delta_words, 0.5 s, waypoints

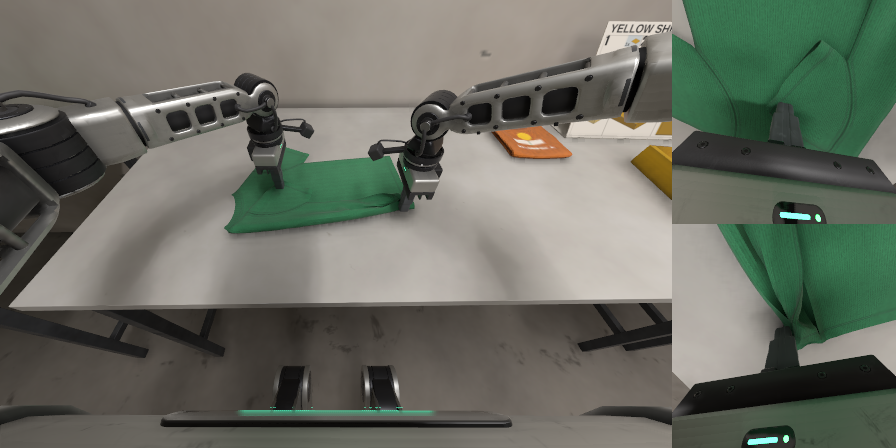R 159 382 359, 0 100 0, -3 0 100, 0. L -144 382 435, 0 100 0, 0 0 -100, 0. Base. Head 0 52. Camera 402, 0 78 62, 100 0 0

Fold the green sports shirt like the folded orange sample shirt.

R right 5 up 21 away 40 cw 11 open 1 L left 6 up 21 away 38 ccw 2 B500500500 E500500
